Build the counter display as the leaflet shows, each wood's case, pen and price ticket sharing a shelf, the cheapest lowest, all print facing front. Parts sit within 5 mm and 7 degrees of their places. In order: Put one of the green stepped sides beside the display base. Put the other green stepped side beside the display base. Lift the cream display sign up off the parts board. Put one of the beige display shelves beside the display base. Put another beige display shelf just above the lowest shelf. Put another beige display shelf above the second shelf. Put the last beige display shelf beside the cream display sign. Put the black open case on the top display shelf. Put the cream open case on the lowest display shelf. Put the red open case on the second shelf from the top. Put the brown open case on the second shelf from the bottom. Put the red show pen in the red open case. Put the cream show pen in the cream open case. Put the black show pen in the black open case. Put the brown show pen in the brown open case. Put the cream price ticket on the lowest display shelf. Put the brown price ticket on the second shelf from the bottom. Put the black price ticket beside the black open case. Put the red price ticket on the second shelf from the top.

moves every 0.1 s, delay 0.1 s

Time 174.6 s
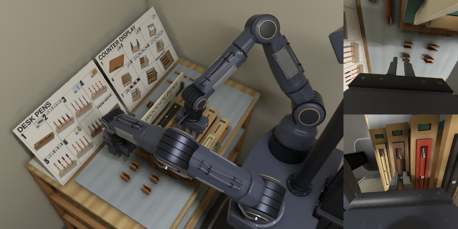C552 R517774442500600500415500553012e572676481 L453779420500600500585500447019e502683370

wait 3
R502503500
R502508500
R502511500
R501510500
R501505500
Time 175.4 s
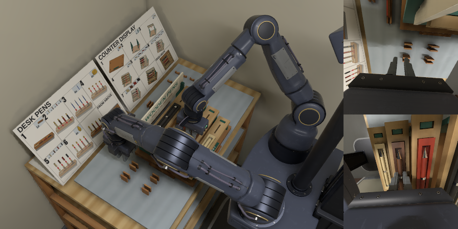C552 R518777442500600500415500553012e571677481 L453779420500600500585500447019e502683370

hold
hold
R501499500500500500510
R501500500500500500506
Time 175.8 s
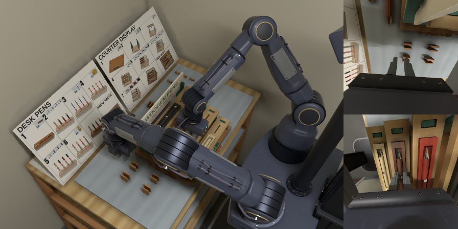C552 R518778442500600500415500553012e570677481 L453779420500600500585500447019e502683370

hold
hold
hold
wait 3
R501486500
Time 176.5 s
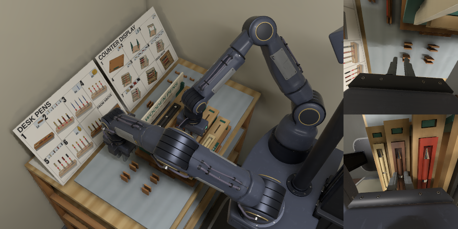C552 R518778442500600500415500553018e570677481 L453779420500600500585500447019e502683370

R501471501
R498456505
R496451512
R491450521
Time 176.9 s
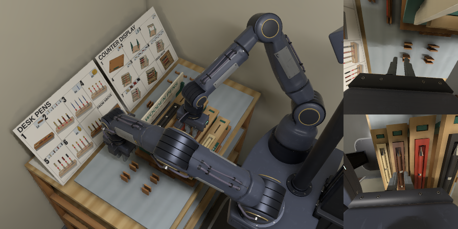C552 R517768442500600500415500553018e575674482 L453779420500600500585500447019e502683370

R487454529
R482461538
R479470543
R477478548
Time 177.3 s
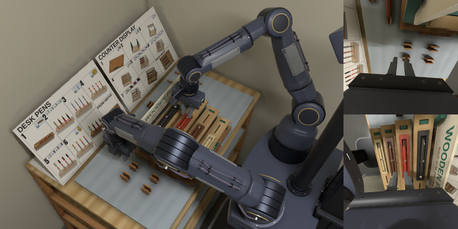C552 R512749453500600500415500553018e581671484 L453779420500600500585500447019e502683370

R477483550
R476484551
R476486551
R476492551
